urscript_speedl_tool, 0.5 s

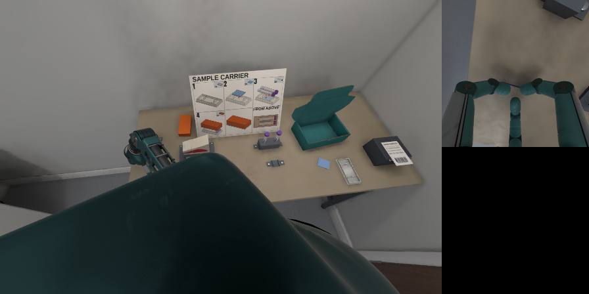R -329 744 335, 2 100 1, 100 -1 -6, 19, tips 0 -18 137, 15 9 137, -15 9 136. Base. Head 64 60. Camera 1538, 0 87 50, 100 0 0

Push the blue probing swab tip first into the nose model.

speedl(in_tool([-0.008, -0.043, -0.001, 0.02, -0.01, -0.30]), a=5)
rq_move(222)
set_thumb([0.000, 0.000, 0.000])
set_index([0.000, 0.000, 0.000])
set_middle([0.000, 0.000, 0.000])
set_base([0.000, 0.000, 0.000])
set_head([0.00, 0.00])
